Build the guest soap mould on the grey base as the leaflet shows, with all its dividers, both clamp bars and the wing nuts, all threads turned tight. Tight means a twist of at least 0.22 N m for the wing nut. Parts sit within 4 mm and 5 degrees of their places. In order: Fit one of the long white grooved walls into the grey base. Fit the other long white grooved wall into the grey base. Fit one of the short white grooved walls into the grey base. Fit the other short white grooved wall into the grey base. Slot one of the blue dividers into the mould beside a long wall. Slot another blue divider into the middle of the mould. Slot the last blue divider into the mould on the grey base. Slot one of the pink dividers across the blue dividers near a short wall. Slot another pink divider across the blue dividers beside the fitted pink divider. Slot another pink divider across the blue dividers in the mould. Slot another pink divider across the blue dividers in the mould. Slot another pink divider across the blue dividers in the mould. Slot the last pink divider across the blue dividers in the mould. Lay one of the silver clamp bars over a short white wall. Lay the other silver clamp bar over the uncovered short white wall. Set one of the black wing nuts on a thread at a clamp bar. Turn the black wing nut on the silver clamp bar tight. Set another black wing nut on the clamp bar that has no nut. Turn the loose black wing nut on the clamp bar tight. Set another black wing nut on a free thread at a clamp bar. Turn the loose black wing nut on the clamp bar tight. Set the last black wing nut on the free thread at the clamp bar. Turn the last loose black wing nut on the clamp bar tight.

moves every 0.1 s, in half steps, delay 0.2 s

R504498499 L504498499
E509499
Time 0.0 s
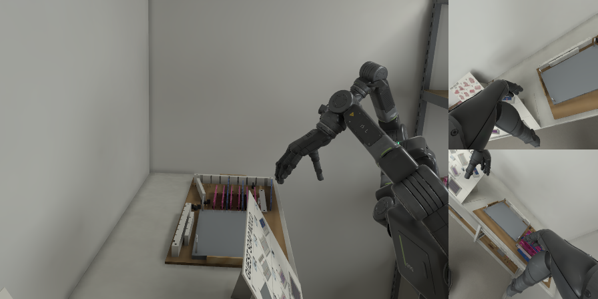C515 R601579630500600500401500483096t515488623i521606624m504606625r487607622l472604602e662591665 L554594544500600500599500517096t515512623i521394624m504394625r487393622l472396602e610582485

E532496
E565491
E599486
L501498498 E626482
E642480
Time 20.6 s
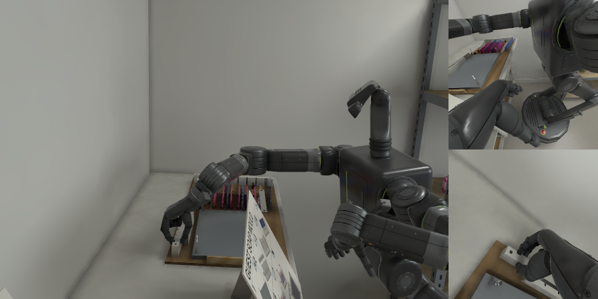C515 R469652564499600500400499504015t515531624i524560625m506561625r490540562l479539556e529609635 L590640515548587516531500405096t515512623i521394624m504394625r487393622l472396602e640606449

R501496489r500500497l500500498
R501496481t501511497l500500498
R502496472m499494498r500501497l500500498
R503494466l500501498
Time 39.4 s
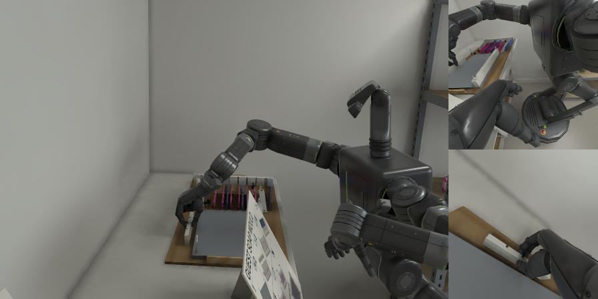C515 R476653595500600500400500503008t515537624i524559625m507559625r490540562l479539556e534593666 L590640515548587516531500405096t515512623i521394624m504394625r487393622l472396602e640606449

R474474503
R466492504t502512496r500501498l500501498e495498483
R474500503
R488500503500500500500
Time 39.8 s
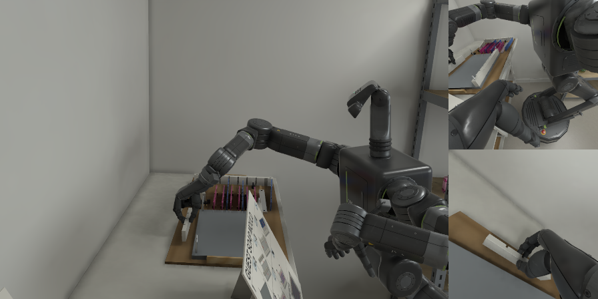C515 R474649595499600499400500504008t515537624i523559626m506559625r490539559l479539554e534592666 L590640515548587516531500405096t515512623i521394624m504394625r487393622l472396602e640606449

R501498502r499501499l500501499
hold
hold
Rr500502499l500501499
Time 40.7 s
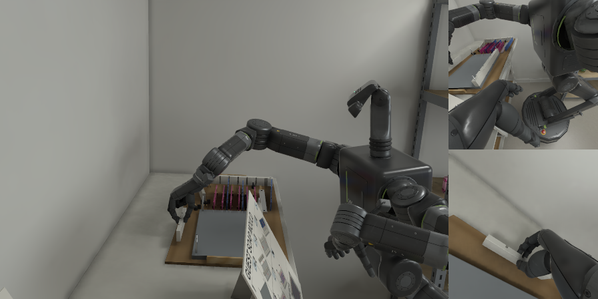C515 R470650595499600499400499504006t515537624i524558625m507559625r490542556l478542552e534592664 L590640515548587516531500405096t515512623i521394624m504394625r487393622l472396602e640606449

R503510503
R501508502t505530486i500484493m498486493
R502504501t501511496i499495498m503494497r500499500l501500501
Rt499500500i498500500m504501500r500499501
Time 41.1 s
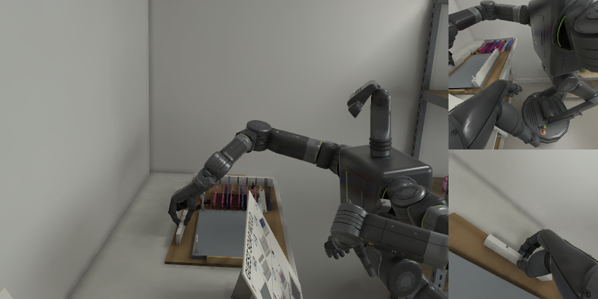C515 R470653595497600498400497503006t514537624i522558625m504558624r490543556l478542551e534594665 L590640515548587516531500405096t515512623i521394624m504394625r487393622l472396602e640606449

Rt499499500i498501500m501502500
Rt500499500i499502500m501502500
Rt500498500i499502500m501502500
Rt500493500i499505500m501505500r500500501l500500501
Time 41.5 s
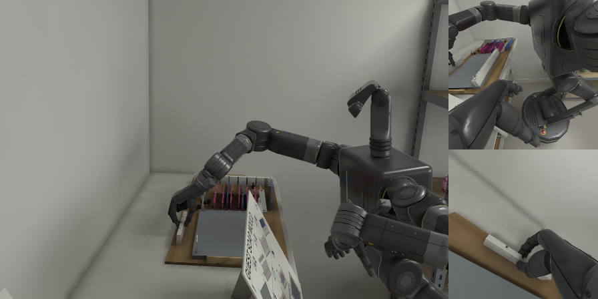C515 R470653595497600498400497503010t514535625i521560626m508560625r490542557l479542552e534594665 L590640515548587516531500405096t515512623i521394624m504394625r487393622l472396602e640606449

Ri501505500m500504500r500499502l500499501
Rt501495500i502503500r500498506l501497503
Rm499501501l500499503
Rt501500500r500500504l500499503
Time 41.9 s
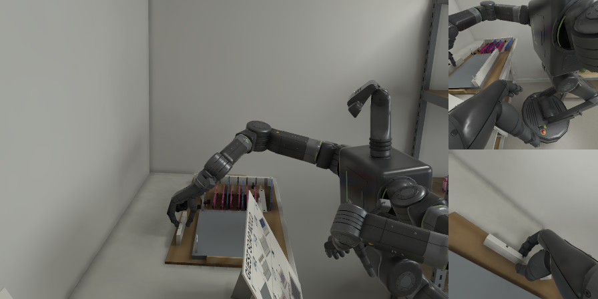C515 R470653595497600498400497503021t514529625i521564625m508565625r490542559l478541553e534594665 L590640515548587516531500405096t515512623i521394624m504394625r487393622l472396602e640606449

Ri501500500m498500500r500500502
R501496502r500500502l500500502
R501488502r500500502
R501476502r500500502l500500502
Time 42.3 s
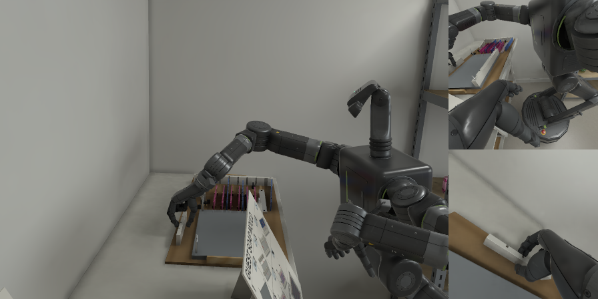C515 R470653595497600498400497503022t515528625i523565625m507565625r490540564l478539556e534594665 L590640515548587516531500405096t515512623i521394624m504394625r487393622l472396602e640606449

R502462501
R503456503
R503468503l501500501
hold
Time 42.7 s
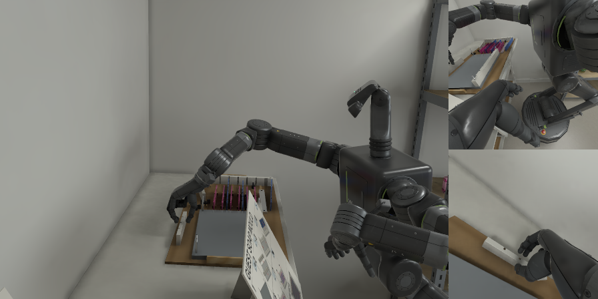C515 R470647595497600498400497503022t515528625i523565625m506565625r490540566l478539559e534592666 L590640515548587516531500405096t515512623i521394624m504394625r487393622l472396602e640606449

hold
R501498502
hold
R505486511500506500500t500497500i501504500m500504500e505484505
R511468530498514501500
R518458557498524501500
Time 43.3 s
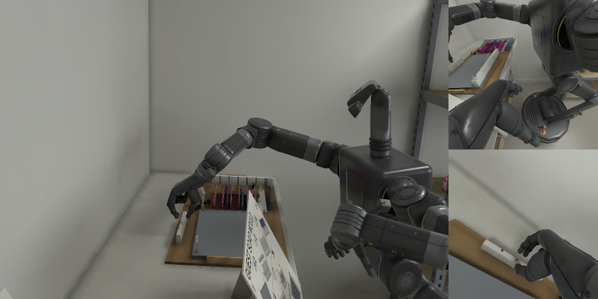C515 R470645595497600498400497503022t515528625i523565625m506565625r490540566l479539559e534591666 L590640515548587516531500405096t515512623i521394624m504394625r487393622l472396602e640606449

R529464587498532501500i500501500
R535474607498538499500
R537484616496540499500t500499500e538494574
R537490614496538499500e542496573
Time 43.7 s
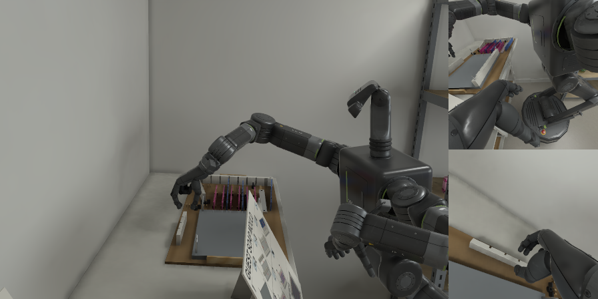C515 R475639607496600497402496521029t515525625i524569625m506569625r490540566l479539559e540587676 L590640515548587516531500405096t515512623i521394624m504394625r487393622l472396602e640606449

R539496614498538499500e546498572
R539498616498538499500
R539498616498540501500
R539500616498540501500
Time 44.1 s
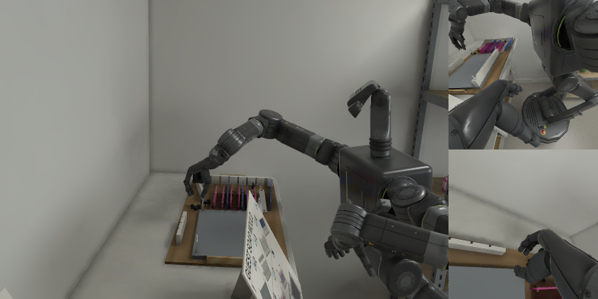C515 R481637626495600496409497542029t515525625i524569625m506569625r490540566l479539559e546587687 L590640515548587516531500405096t515512623i521394624m504394625r487393622l472396602e640606449

R539500616498538501500
R537500616498538499500e556518557
R537498614498538499500e559516554
R538500612498540501500
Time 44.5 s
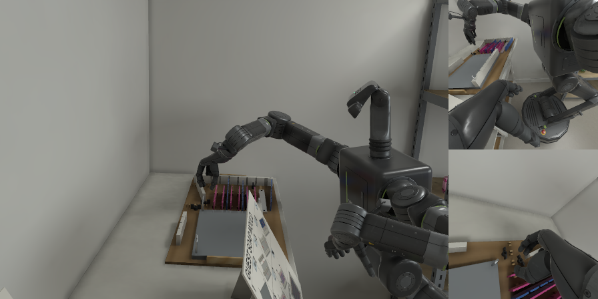C515 R490637649493600495424498565029t515525625i524569625m506569625r490540566l479539559e557590700 L590640515548587516531500405096t515512623i521394624m504394625r487393622l472396602e640606449

R539500614498540501500
R539500614500538500500
R537498614500538500500
R536500612499538502500
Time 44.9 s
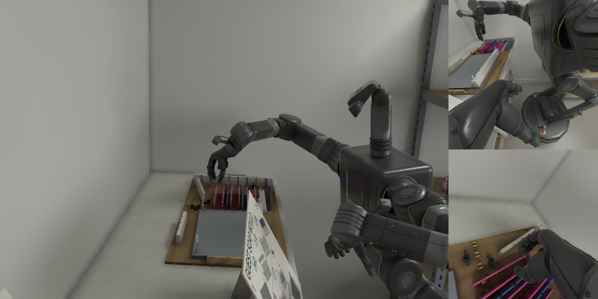C515 R498637671491599495444499583029t515525625i524569625m506569625r490540566l479539559e570595710 L590640515548587516531500405096t515512623i521394624m504394625r487393622l472396602e640606449

R536500612499540502500
R538502612499540502500
R538504612501538502500
R538510610501538502500
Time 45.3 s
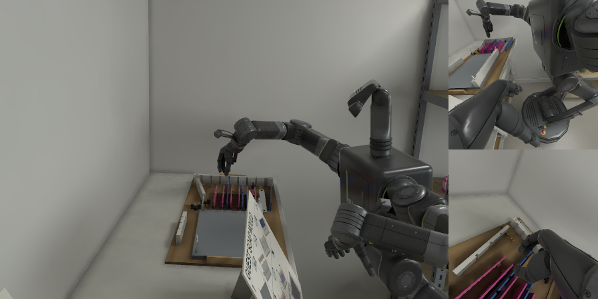C515 R505638693489599496467500594029t515525625i524569625m506569625r490540566l479539559e582601717 L590640515548587516531500405096t515512623i521394624m504394625r487393622l472396602e640606449

R533518603501536502500
R528528584501532502500
R518538555501524502500
R510534526500516500500
